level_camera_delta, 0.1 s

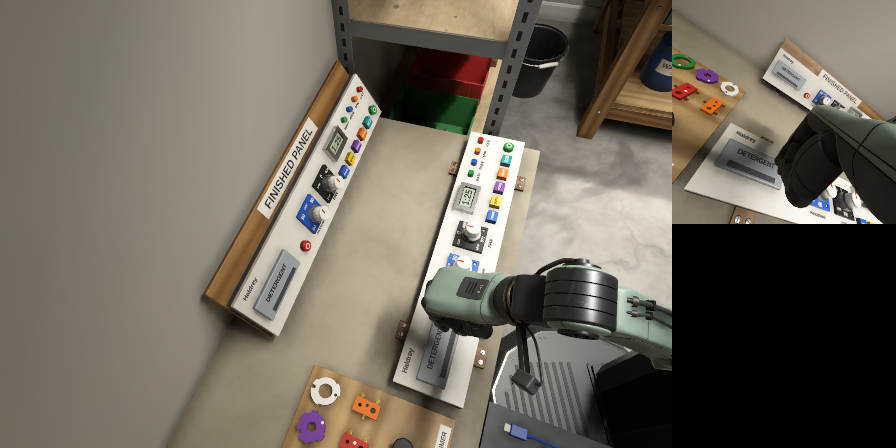R 112 709 217, 0 100 0, -85 0 52, 0, tips 27 53 97, 23 58 149, 8 52 90, -14 49 80. Camera 1646, -9 85 51, 99 10 0

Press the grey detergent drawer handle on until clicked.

R496510481499486501500t501501500i500499500m500500499r500500500
